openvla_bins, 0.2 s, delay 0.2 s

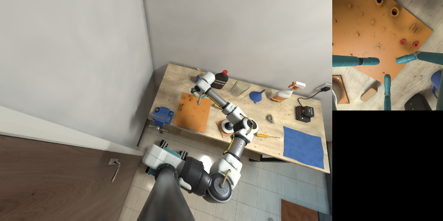R 272 -92 1105, 1 38 92, 25 -89 37, 40, tips 0 -26 168, 23 14 168, -23 13 168. Base. Camera 1096, 0 -36 -93

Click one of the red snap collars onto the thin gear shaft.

120 132 155 129 131 136 59 128 128 128 128 128 128 128 128 128 128 128 128
